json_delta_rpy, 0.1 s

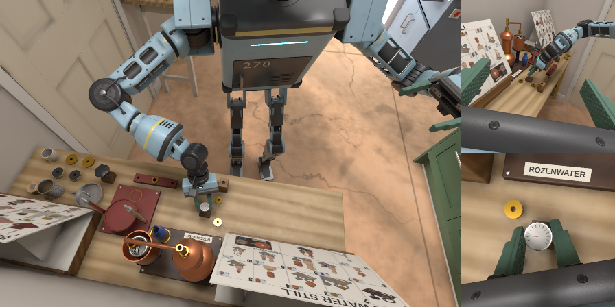R 514 -266 66, 51 5 -86, 11 -99 1, 31. L 424 299 434, 16 -98 -11, -99 -16 -5, 110. Base. Camera 777 -186 900, -49 3 -87, 7 100 -1

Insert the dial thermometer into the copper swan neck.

{"right": {"position": {"x": 1.5, "y": -0.1, "z": 22.1}, "grip": 0.00}}
